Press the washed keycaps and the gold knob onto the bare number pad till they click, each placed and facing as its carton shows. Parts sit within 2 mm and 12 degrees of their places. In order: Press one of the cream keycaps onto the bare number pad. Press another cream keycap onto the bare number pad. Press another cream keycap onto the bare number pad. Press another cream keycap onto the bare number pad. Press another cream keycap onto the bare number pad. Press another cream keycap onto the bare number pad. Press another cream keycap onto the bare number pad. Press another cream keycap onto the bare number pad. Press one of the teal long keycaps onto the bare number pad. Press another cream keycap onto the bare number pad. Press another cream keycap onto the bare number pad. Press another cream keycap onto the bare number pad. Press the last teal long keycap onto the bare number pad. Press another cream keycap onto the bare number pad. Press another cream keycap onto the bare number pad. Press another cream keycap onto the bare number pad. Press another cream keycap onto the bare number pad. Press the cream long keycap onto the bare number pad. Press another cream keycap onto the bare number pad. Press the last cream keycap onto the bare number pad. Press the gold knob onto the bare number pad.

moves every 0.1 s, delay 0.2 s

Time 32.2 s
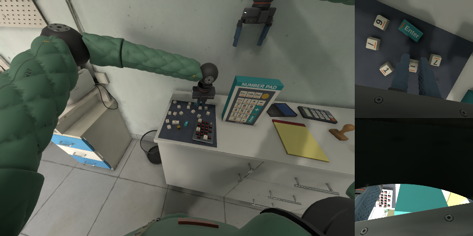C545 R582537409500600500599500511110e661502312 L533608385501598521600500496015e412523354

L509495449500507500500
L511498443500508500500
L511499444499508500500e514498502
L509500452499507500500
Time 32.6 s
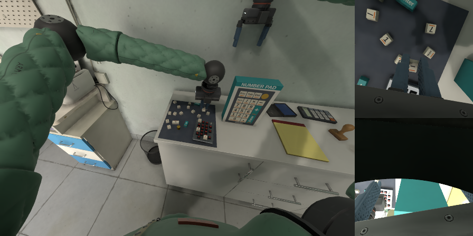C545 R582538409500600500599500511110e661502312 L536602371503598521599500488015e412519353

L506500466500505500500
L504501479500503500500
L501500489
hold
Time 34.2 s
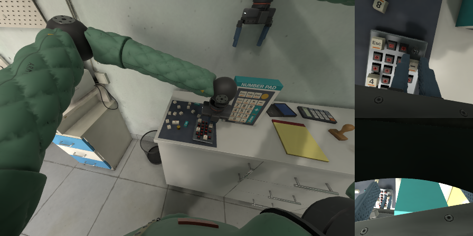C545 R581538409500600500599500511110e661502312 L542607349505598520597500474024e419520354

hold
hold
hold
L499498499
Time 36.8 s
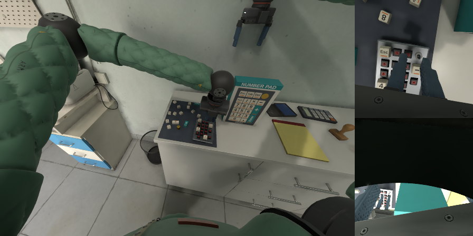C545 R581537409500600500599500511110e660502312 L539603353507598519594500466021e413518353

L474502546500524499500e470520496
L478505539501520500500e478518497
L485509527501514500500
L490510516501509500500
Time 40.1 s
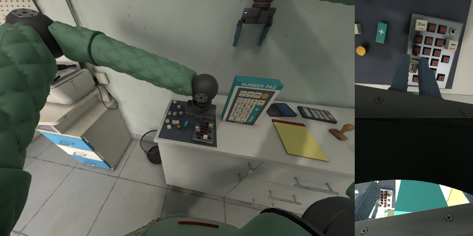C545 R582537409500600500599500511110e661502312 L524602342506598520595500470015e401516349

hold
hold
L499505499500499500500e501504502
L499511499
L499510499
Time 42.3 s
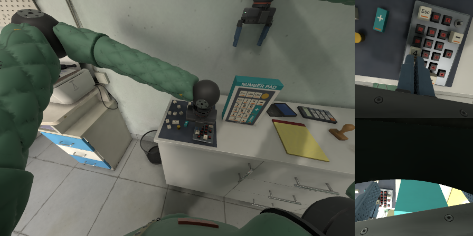C545 R582537409500600500599500511110e661502312 L524605339505598520597500475003e403516350

L500511499
L500513499
L499513499
L499513499
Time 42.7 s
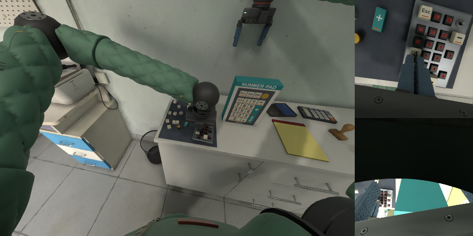C545 R582537409500600500599500511110e661502313 L524606339505598520597500475003e403518351

hold
hold
L499502499
L498493499500500500518
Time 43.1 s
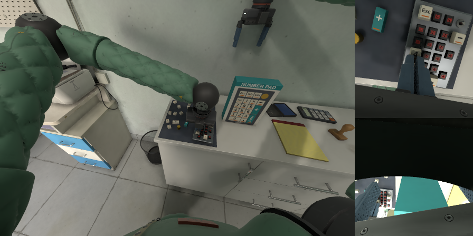C545 R582537410500600500599500511110e661503313 L524607339505598520597500475003e403518351

L493488502500498500500
L485487507500494499500e485492493
L471491516500489499500e472497490
L459496524501484500500
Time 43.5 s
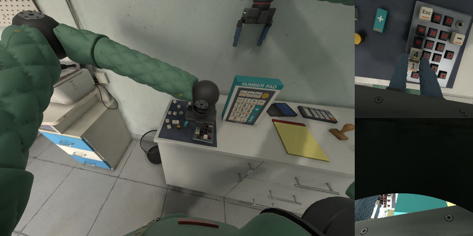C545 R582537409500600500599500511110e660502312 L523605339505598520597500475021e402517350

L447499532500479500500
L442500535500477500500
L443501534500478500500e454506479
L451503529501481501500
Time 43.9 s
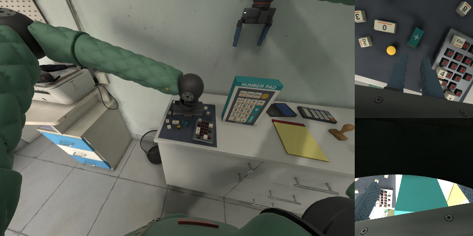C545 R581537409500600500599500511110e661502313 L508603349501598521600500496021e387516344

L466508520501487501500
L477511513500491500500
L489509505
L496503501
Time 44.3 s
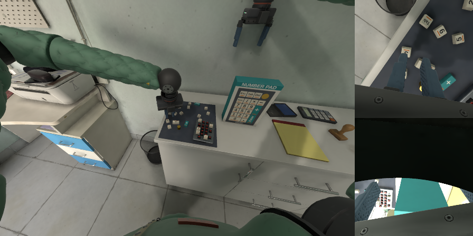C545 R582537409500600500599500511110e661502312 L489605361495598520597500523021e371518336

hold
hold
hold
hold
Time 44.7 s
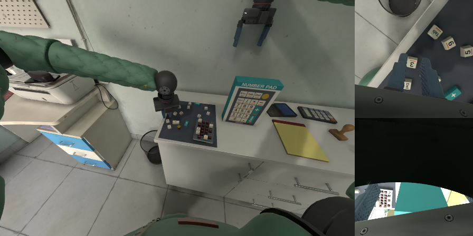C545 R582537409500600500599500511110e661502312 L486608362495598520596500526021e369520335

L499506499
L499512499
L499512499
L500507499
L500503499
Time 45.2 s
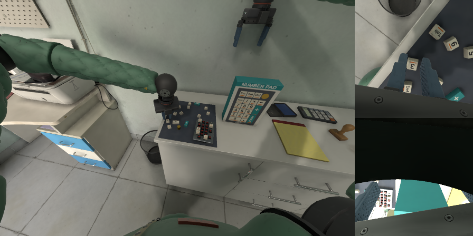C545 R582537409500600500599500511110e661502312 L486611362495598520596500526021e369521336

L500501499500499500490
L499499499
hold
L499499499501500500495
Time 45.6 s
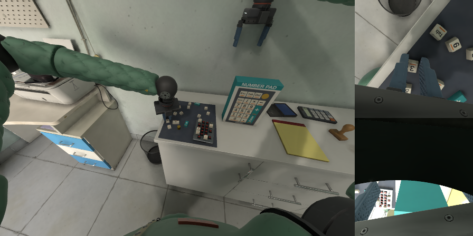C545 R582537409500600500599500511110e661502312 L486613362495598520596500527015e369523337

L499498499
L499492499500500500495
L500485499e502493499
L502477497500495500500
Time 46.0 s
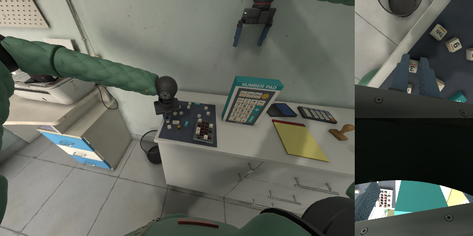C545 R582537409500600500599500511110e661502312 L486612362494598520596500527015e369522336

L506474494500488500500
L512479490500477500500
L518488486500467500500e531489514
L524495482500457500500
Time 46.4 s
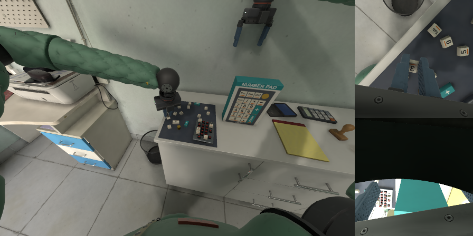C545 R582537409500600500599500511110e661502312 L489603360491598519590500543015e373516337

L528497479500450500500
L529499478500448500500e544498519
L529499477500448500500e542497516
L529498477500448500500e538497513
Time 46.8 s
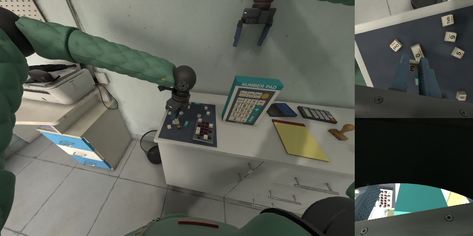C545 R582537409500600500599500511110e661502312 L498602354482598511553500585015e385513342

L531498476500448500500
L532498477500447500500
L533499476500447500500
L534499477501447500500e528496506
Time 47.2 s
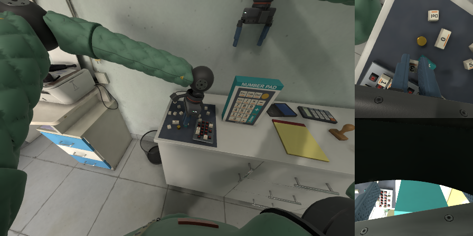C545 R582537409500600500599500511110e661502312 L512602343479598494473500596015e403510348

L533499478501449500500e526494504
L531499481500453500500e521495503
L527500483500458499500
L520501487500469499500
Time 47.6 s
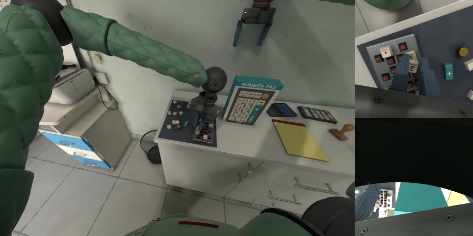C545 R582537409500600500599500511110e660502312 L526602335488598482416499555015e413507349

L512500492500481499500
L505500496500491500500
hold
hold
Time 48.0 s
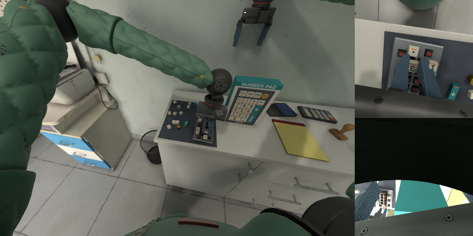C545 R581537409500600500599500511110e660502312 L532603332494598479404500527015e417505349

hold
L499505499
L499511499
L499511499
L499505499
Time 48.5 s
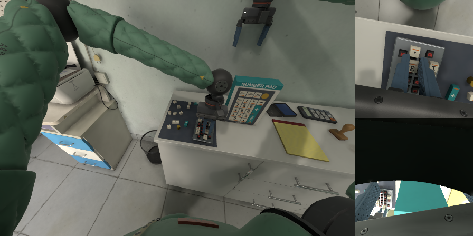C545 R581537409500600500599500511110e660502312 L532603332494598479403500526015e417505350

L499501499
L499500499501500500510
L499499499501500500505
hold
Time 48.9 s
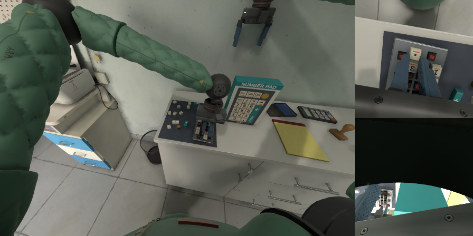C545 R581537409500600500599500511110e660502312 L532607331494598479403500526015e418507350

hold
hold
L500494499
L500491499500500499487
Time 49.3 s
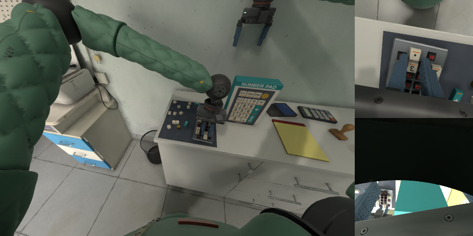C545 R581537409500600500599500511110e660502312 L532607331494598480403500526020e418507350

L499492499
L499497499
L499504499
L499509499
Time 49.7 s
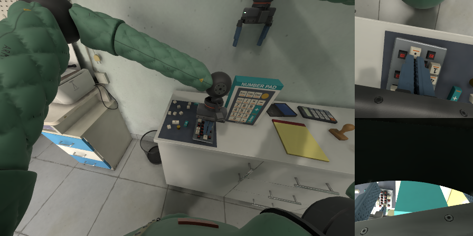C545 R581537409500600500599500511110e660502312 L532605332495598480403500526003e417506350

L499511499
L500512499
L500513499
hold
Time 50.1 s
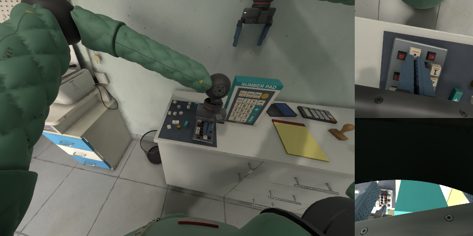C545 R582537409500600500599500511110e661502313 L532607332495598480403500526003e418507351

hold
hold
L499502499
L499493500500499500518
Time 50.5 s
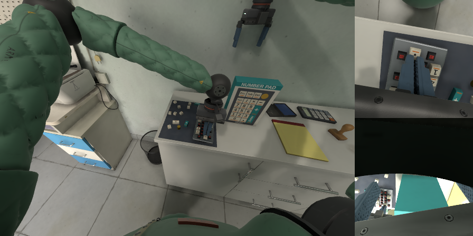C544 R582537410500600500599500511110e661503313 L532607332495598480403500526003e418507351

L497488504500497500500
L492487509500493500500
L485491519500486500500
L478496531500478500500
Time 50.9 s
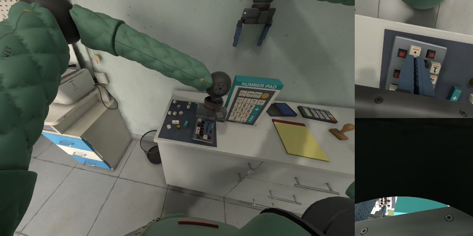C545 R582537409500600500599500511110e660502312 L532605332495598480403500524012e417506350

L474499542500472500500e469500493
L471499548500469500500
L469499550501467500500
L468499551501467500500
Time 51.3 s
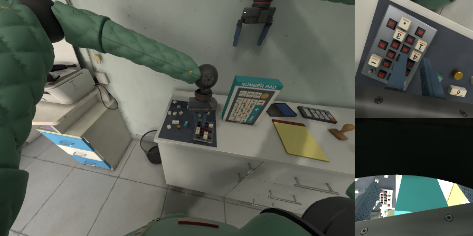C545 R581537409500600500599500511110e660502313 L524603345501598479400500496021e406505347

L472501545501471500500
L476505539500475500500
L483509528500482500500
L489511517500488500500
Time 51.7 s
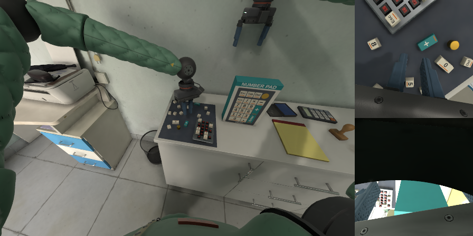C545 R582537409500600500599500511110e661502312 L512603365510598481412500453021e393504342

L495507507501494500500
hold
R499498498 L499499499
hold
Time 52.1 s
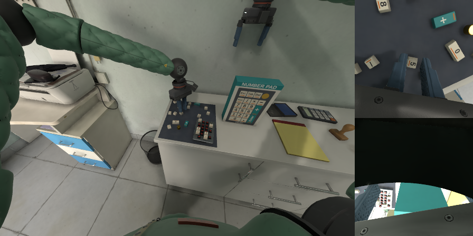C545 R582537409500600500599500511110e661502312 L507607373513598483423500437021e390506341

L499500499
L499506499
L499512499
L500512499
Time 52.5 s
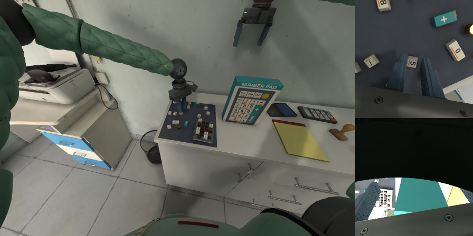C545 R582537409500600500599500511110e661502312 L507608374513598484423500437021e389506342

L500507499
hold
L499500498500500500490
hold
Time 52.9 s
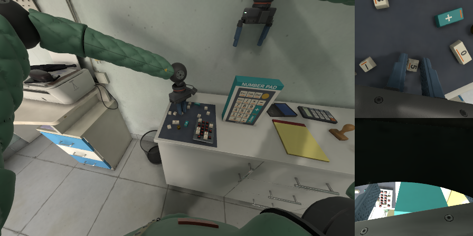C545 R582537409500600500599500511110e661502312 L507612373513598484423500437021e390508343

L499499499
L499499500500500500495
L499498499
L499492499500500500495
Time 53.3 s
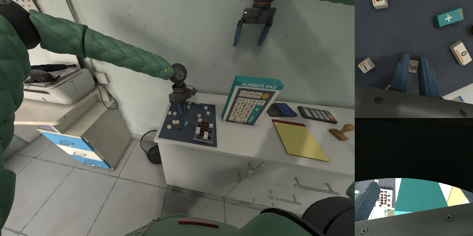C545 R582537409500600500599500511110e661502312 L507612373513598484423500437015e390508343

L500485499500501500500
L501477496501505500500
L503474492500512500500e504494500
L505478487500523500500
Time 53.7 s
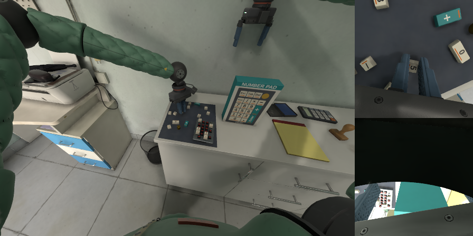C545 R582537409500600500599500511110e661502312 L507610373513598483422500437015e390507342

L508487482500533500500
L510495477500542500500
L512498475500547500500
L512499474500550500500e524514513
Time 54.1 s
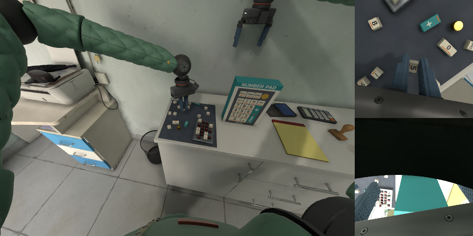C545 R582538409500600500599500511110e661502312 L509602369507598481407500462015e392506342

L512499474499550500500e525511512
L512499475499550500500e524509511
L513498476500550500500
L513499477500551499500
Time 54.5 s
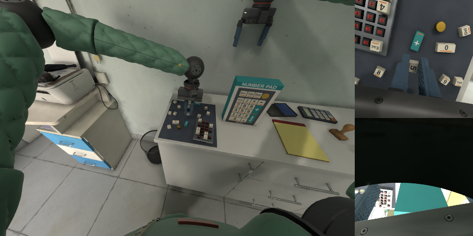C545 R582537409500600500599500511110e661502312 L515602358492598481407500538015e402509347

L513499477500551500500
L513499478500550500500e524507508
L514498478500549500500e524503506
L514499480500545500500e521505506
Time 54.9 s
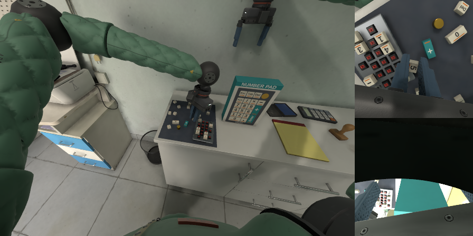C545 R582537409500600500599500511110e661502312 L520602350482598489448500585015e409511350

L512501483500539500500e518506505
L509501488499528500500
L505501491499518500500
L502499496500509499500
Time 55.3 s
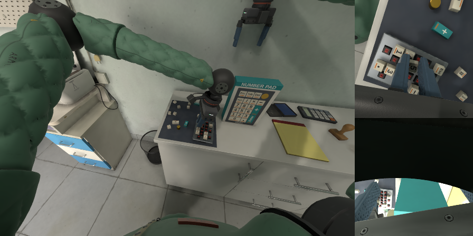C545 R581537409500600500599500511110e660502312 L525602342479598502509500600015e417511352

hold
hold
L499499499
L499500499
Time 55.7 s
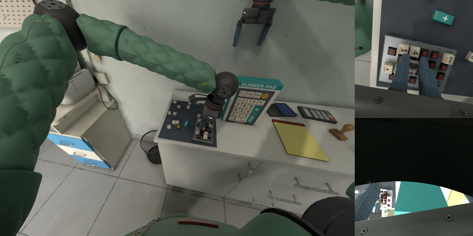C545 R581537409500600500599500511110e660502312 L527603340480598505526500597015e418512352

L499505499
L499510499
L499510499
L499506499
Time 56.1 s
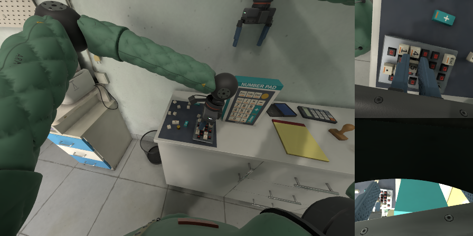C545 R581537409500600500599500511110e660502312 L527604340480598505526500597015e418513352

hold
L500499499500500500510
L500499499500500500505
hold
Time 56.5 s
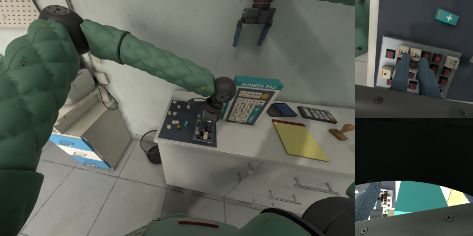C545 R581537409500600500599500511110e660502312 L527607340480598505526500597015e419514353

L499499499
L499498499
L499494499
L500491499500500500487
L500492499
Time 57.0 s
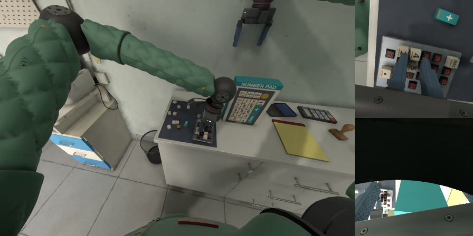C545 R581537409500600500599500511110e660502312 L527607340480598505526500597020e419514353

L499497499
L499504499
L499509499
L499511499
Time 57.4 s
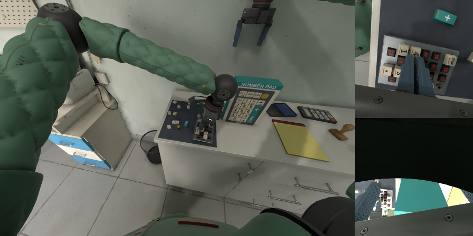C545 R581537409500600500599500511110e660502312 L527605340480598505526500597003e419513353

L499512499
L499513499
hold
hold
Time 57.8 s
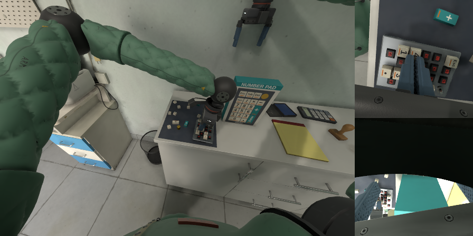C545 R582537409500600500599500511110e661502313 L527607341480598506526500597003e419515354

hold
L499502499
L499493500500500500518
L496489505500501500500
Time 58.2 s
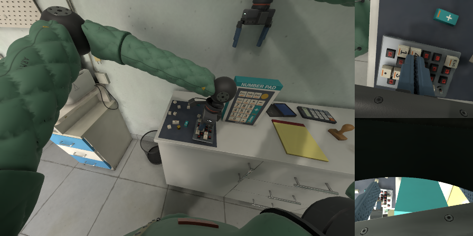C545 R582538410500600500599500511110e661503313 L527607341480598505526500597003e420515354

L492487512500503500500
L484491526500507500500e482499497
L477495540501510500500
L471498552501513500500
